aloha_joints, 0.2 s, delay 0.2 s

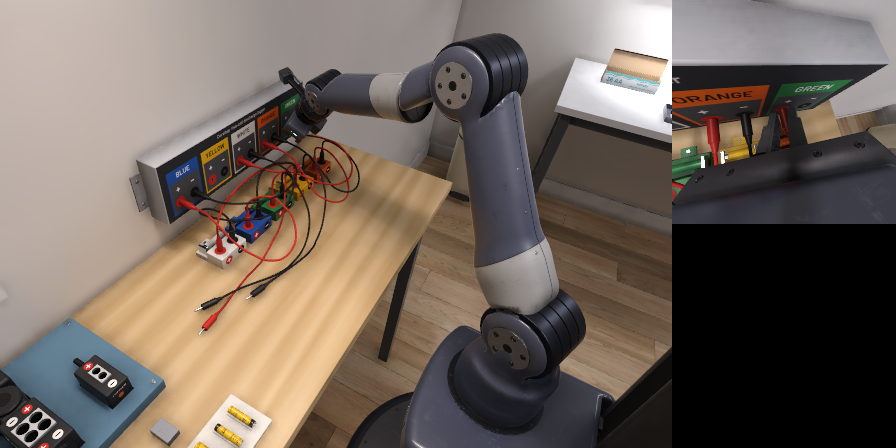R joints 21 39 70 -13 26 157, 678 -264 120, 62 -35 -70, 2 -89 46, 14. Torso joints 361. Base. Camera 146 486 625, 35 -67 -66, -86 -51 7
[0.371, 0.682, 1.229, -0.224, 0.453, 2.739, 0.13, 0.361, 0.000, 0.000, 0.000]

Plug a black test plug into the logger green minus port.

[0.359, 0.666, 1.222, -0.238, 0.470, 2.757, 0.28, 0.361, 0.000, 0.000, 0.000]
